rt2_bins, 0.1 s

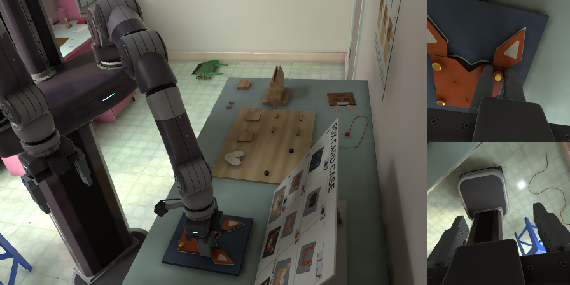R 287 -170 221, 0 0 -100, 0 -100 0, 94. L 521 1 34, 1 0 -100, 43 -90 0, 19. Base. Camera 962 -363 746, -58 57 -59, 75 65 -11

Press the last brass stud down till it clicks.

0 128 128 128 128 128 128 0 128 128 130 128 128 128 185 128 128 128
